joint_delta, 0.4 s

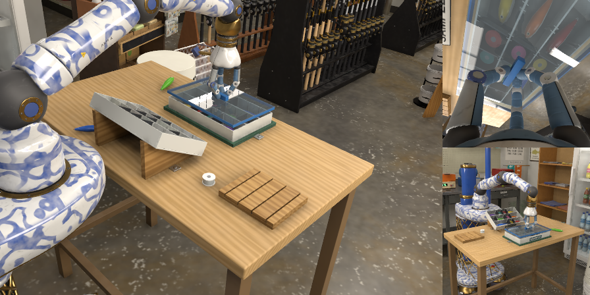R joints -6 61 -5 47 3 74 4, 679 44 79, -4 -2 -100, 100 -2 -4, 7, tips 0 -19 146, 7 5 143, -5 5 146. Torso joints 502. Base. Camera -218 -768 647, 63 56 -53, 69 -72 6

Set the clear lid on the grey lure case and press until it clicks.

R497530497454496534506501t500522488i483487485m515480485 B500500500
